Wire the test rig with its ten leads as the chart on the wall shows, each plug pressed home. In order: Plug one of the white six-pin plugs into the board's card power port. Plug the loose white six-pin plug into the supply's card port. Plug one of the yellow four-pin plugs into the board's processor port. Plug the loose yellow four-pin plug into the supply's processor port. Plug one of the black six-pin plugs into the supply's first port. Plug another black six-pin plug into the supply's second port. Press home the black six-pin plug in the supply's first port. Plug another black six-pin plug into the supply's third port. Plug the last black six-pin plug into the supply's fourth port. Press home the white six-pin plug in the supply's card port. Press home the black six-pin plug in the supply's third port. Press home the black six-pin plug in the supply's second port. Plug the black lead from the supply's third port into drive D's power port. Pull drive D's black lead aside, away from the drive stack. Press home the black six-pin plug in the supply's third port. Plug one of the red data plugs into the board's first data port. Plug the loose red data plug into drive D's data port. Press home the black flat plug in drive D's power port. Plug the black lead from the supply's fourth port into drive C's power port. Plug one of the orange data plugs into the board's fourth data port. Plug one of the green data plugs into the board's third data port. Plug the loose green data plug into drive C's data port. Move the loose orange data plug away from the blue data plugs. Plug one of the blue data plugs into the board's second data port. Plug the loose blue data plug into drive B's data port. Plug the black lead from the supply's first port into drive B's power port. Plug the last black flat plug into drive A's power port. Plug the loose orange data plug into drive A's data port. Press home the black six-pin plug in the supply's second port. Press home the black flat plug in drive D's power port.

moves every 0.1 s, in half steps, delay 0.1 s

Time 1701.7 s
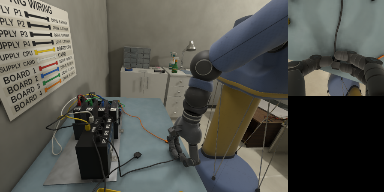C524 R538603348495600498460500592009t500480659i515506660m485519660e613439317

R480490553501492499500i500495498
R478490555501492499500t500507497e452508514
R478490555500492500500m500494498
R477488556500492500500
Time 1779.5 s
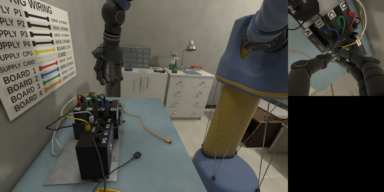C524 R460547393484597521417476550016t500480677i515519678m485518678e575435337

hold
hold
R537478503
R569464502499500499500
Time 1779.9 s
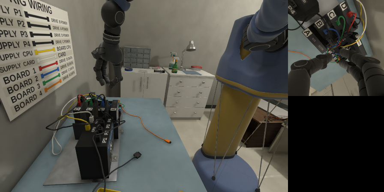C524 R460546393484597521417476550016t500480677i515519678m485518678e575435337

R586474486494500497500
R588498467489502494500e540472489
R585518453485502490500
R583528447482502490500
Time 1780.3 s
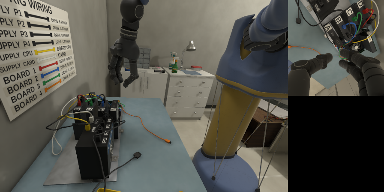C524 R479543387487598515417481552016t500480677i515519678m485518678e587430332

R580530447482504490500
R583528444482504490500
R584526446482502490500e520476503
R580524450483502491500
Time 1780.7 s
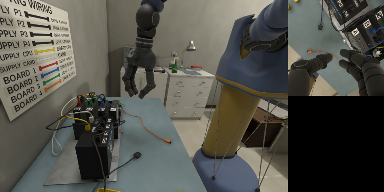C524 R496551375493600502417493556016t500480677i515519678m485518678e594424331

R550514471489502494500
R517502492
hold
hold
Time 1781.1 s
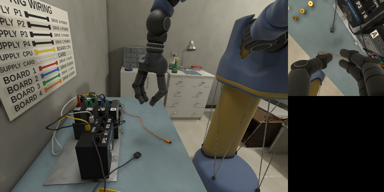C524 R505554369496600496417499556016t500480677i515519678m485518678e598421331

hold
hold
Rt500496501i500503501m500504501
Rt500479506i500520506m500521505
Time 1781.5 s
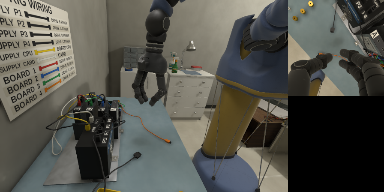C524 R505554369497600496417500556016t500480677i515519678m485519678e598421331

Rt500455506i500543506m500540505
Rt500439499i500560500m500558500
Rt500450494i500547495m500547496
Rt500473494i500531493m500532494
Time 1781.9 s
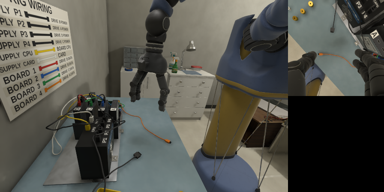C524 R505554369497600496417500556121t500426682i515570684m485568684e598421331

Rt500489496m500515496
Ri500506498
Rt500498499
R502514493t500508500i500492500m500492500
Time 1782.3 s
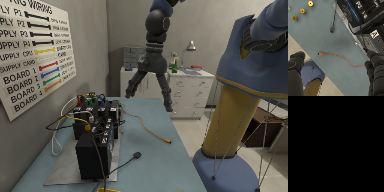C524 R505554369497600496417500556152t500408677i515590678m485590678e598421331

R500544475t500512500i500488500m500488500
R499564462500502500500t500511500i500489500
R498570458t500509499i500490499m500491499
R499570459499502501500t500507499i500489499m500490499e480544488
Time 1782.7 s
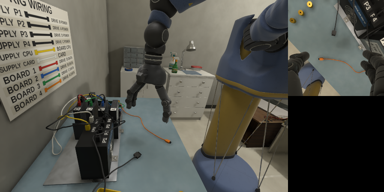C524 R504564363497600497418500557135t500420677i515577678m485578679e597426328

R499568459t500506500i500489500m500489500
R499566462499502501500t500506500i500488500m500489500
R496566462499502501500t500507500i500487500m500488500
R491564467499502501500t500508500i500488500m500489500
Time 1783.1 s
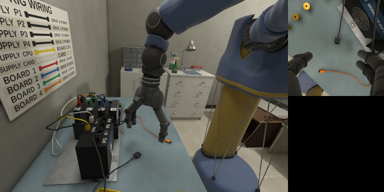C524 R503580354497600496419500558112t500429677i515563678m485564678e595436325

R485560476t500508500i500488500m500488500
R479554484t500509500i500488497m500488500e462546504
R476552487t500509500i500488492m500488495
R483538491t500510500i500487485m500488489
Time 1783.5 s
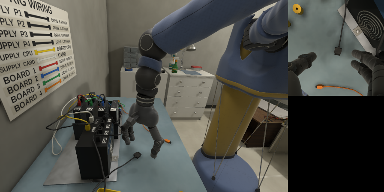C524 R499594348497600496419500559086t500439677i515547676m485549678e590445324

R493516498t500509500i500488486m500487483
R500500500t500509498i500489491m500489487
Rt500512490i500497496m500490493
Rt500512486i500497499m500497498
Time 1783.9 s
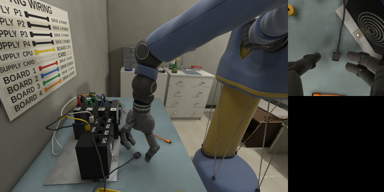C524 R497598347497600496419500559058t500451675i515531661m485533661e587450324

R501496501t500512485i500497499m500496499
Rt500510491i500497500m500498500
Rt500508496
Rt500498504i500498499m500498499
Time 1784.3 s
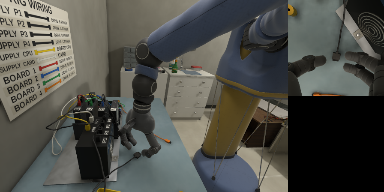C524 R497598347497600496419500559038t500467659i515528660m485528660e587450324

Rt500502502i500493498m500493498
Rt500499499i500499500m500500501
Rt500502497i500502501m500502501
Rt500503498i500503501
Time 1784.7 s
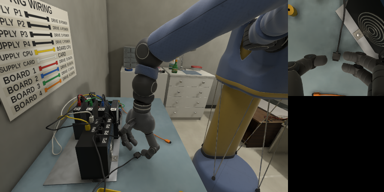C524 R497598347497600496419500559034t500468660i515525659m485525660e587450324

hold
Rt500502500
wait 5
R497518500
R493536496499502499500
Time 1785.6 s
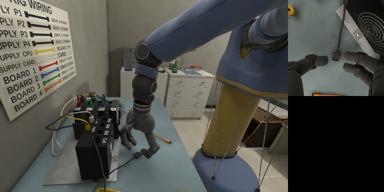C524 R497598347497600496419500559034t500471659i515527660m485528660e587450324

R494534497
R499520501
R504512501
R503508503
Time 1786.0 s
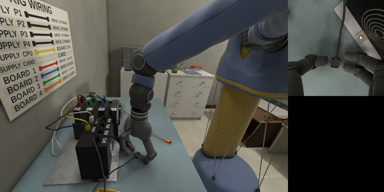C524 R496605346498600496420501559034t500471659i515527660m485528660e584455324

R501504501
hold
hold
Rt500504500i500496500m500497501
Rt500505500i500495500m500496501
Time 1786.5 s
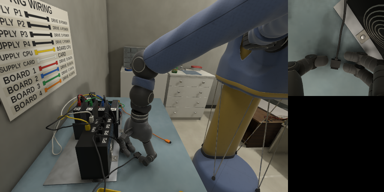C524 R496607346497600496420500559034t500471659i515527660m485527659e584456324

hold
Rt500503500i500495500m500496501
Rt500503500i500495500m500496501
Ri500495500m500496501
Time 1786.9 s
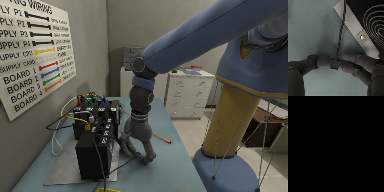C524 R496607346497600496420500559024t500476659i515522660m485523659e584456324

Rt500503500i500495500m500496501
Rt500504500i500495501m500496501
Rt500499500i500495501m500501501
Ri500495500
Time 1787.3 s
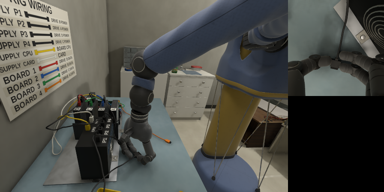C524 R496606346497600496420500559016t500479659i515516660m485519660e584456324

Ri500494499
Ri500494500
Ri500495500
Ri500494500
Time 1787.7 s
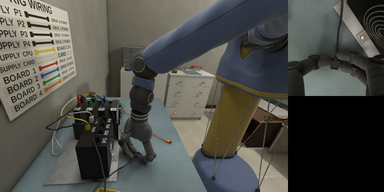C524 R496607346497600496420500559015t500477659i515510661m485520659e584456324

Ri500494499
Rt500504499i500497498m500499500
Rt500507498i500496497m500496499
Rt500510496i500495496m500494498
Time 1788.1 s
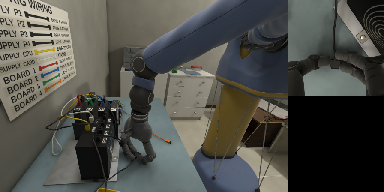C524 R496606346497600496420500559013t500477659i515506661m485520659e584456324

hold
hold
Rt500507497
R503496503i500494496
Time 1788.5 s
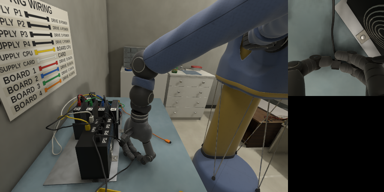C524 R496607346497600496420500559010t500480658i515506661m485519659e584456324

R503488503
R501476501e494488506
R499460496e500476506
R497456494
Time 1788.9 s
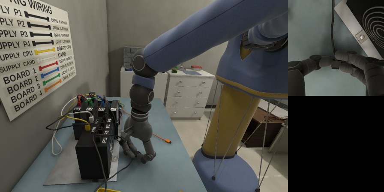C524 R496605346497600496420500559010t500480658i515506660m485520660e584454324

R500472497
hold
hold
hold
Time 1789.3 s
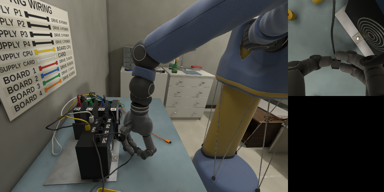C524 R496599345497600495420501559010t500480658i515507661m485520660e585450325

hold
R511470503
R521444505t500508496i500493496m500493497
R525428500
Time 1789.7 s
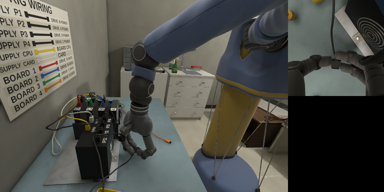C524 R496597345497600495420501559010t500480658i515507661m485520660e586449325

R521422496e525454503
R513414490503502497500e520450509
R506408483503504497500e521448510
R505404479506504497500e520450512
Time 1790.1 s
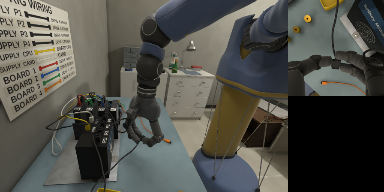C524 R500581344497600496420500560010t500481658i515507661m485519660e594437325

R505404476e517450514
R500402477503502497500
R499402479504504496500
R493404476504504496500
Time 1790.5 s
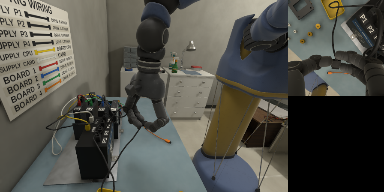C524 R500561339499600498421500562010t500481658i515507661m485519660e600425328

R486406474503504497500
R481408471503504497500e480458534
R475408471504504496500e470460541
R473410470504504496500e463466542
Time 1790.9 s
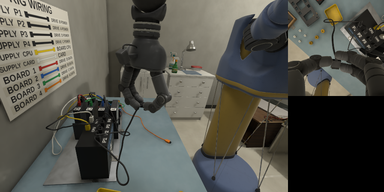C524 R497541333501600501424500564010t500481658i515507661m485519660e602414333

R471412470503504497500e458468543
R471412470503504497500
R472412471503506497500
R469412471501506496500
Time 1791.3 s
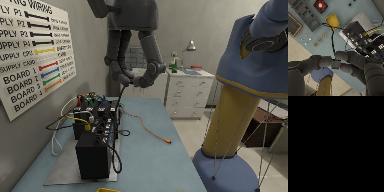C524 R491522326503600504426500567010t500481658i515507661m485519660e596405342

R465414476501504496500
R459418481503504497500
R456422484503506497500
R451426489501506496500
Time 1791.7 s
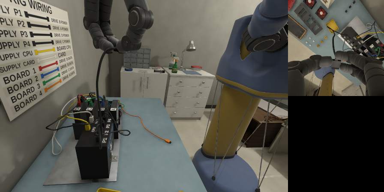C524 R483504320506600506428500570010t500481658i515506661m485519660e585399354

R448430495501506496500
R443434499500506497500e381526602
R442436498501506499500e383540600
R445436498501506499500
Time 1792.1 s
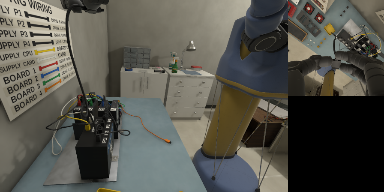C524 R471489318509599508432500573010t500481658i515507661m485519660e565399374

R449440499500506497500
R470462501
R494486503
R507496502
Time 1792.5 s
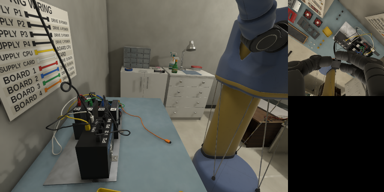C524 R460478317511599509435501576010t500481658i515507661m485519660e549407388

hold
hold
hold
R526496536499502501500
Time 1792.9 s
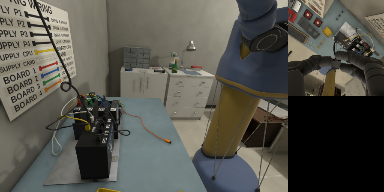C524 R460477317511599509434500576010t500481658i515507661m485519660e549406388

R554492567499504504500
R571484581497504506500
R574488579499504504500
R570508574499504501500e591458445
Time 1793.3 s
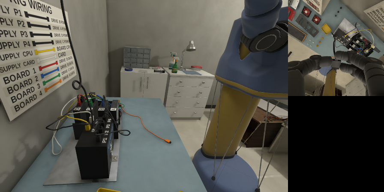C524 R468477328508599506436500577010t500481658i515506661m485519660e565392383

R564528572499504501500e590468449
R563546564500504503500e584486440
R564556555499502504500
R566564542499502504500
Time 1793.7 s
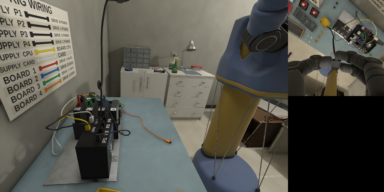C524 R482482343506600504439501579010t500481658i515506661m485519660e589383370

R566570536500502503500
R562576535500502503500
R559576535499502504500
R559576535e535536447
